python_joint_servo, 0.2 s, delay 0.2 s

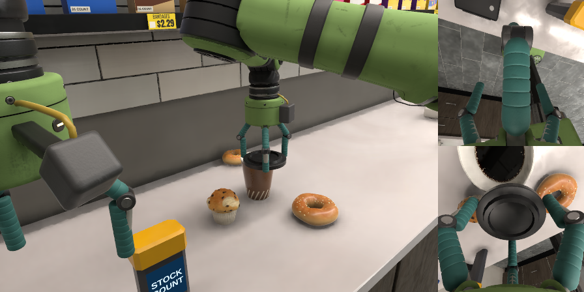R joints 106 6 101 102 -104 -75 132, 316 -539 130, 0 1 -100, -84 -55 0, 95. L joints 107 2 -90 72 -74 96 -109, 473 -61 242, 0 0 -100, 0 -100 0, 102. Torso joints 759. Camera 311 92 406, 16 -92 -35, -99 -15 -6
right.servo_j([1.851, 0.100, 1.756, 1.780, -1.811, -1.318, 2.310])
right.gripper.move(0.095)
left.servo_j([1.869, 0.027, -1.569, 1.259, -1.290, 1.669, -1.894])
left.gripper.move(0.102)
torso.move(0.759)

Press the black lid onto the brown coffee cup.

right.servo_j([1.823, 0.294, 1.741, 1.463, -1.840, -1.361, 2.424])
right.gripper.move(0.087)
left.servo_j([1.870, 0.028, -1.568, 1.258, -1.289, 1.670, -1.895])
